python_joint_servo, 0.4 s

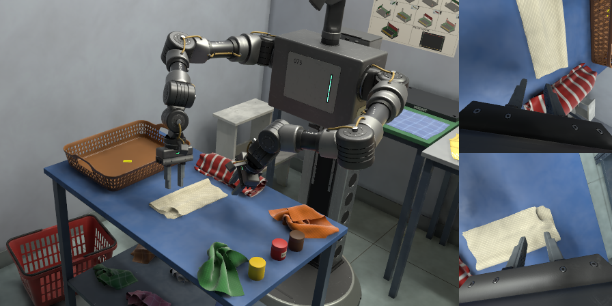R joints 98 17 -114 78 -57 9 -107, 638 -132 82, 15 18 -97, 98 -18 11, 35. L joints 83 19 -98 103 -51 -3 141, 475 -18 60, -2 -52 -86, -50 -74 46, 35. Torso joints 702. Base. Camera 1591 918 947, -67 -58 -47, -68 73 7
right.servo_j([1.716, 0.300, -1.994, 1.360, -0.992, 0.165, -1.861])
right.gripper.move(0.035)
left.servo_j([1.457, 0.339, -1.707, 1.805, -0.886, -0.049, 2.453])
left.gripper.move(0.035)
torso.move(0.702)
base.move(0.000, 0.000, 0.000)

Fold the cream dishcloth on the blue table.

right.servo_j([1.690, 0.415, -1.868, 1.468, -1.114, 0.132, -1.222])
left.servo_j([1.513, 0.321, -1.738, 1.803, -0.913, -0.020, 2.250])
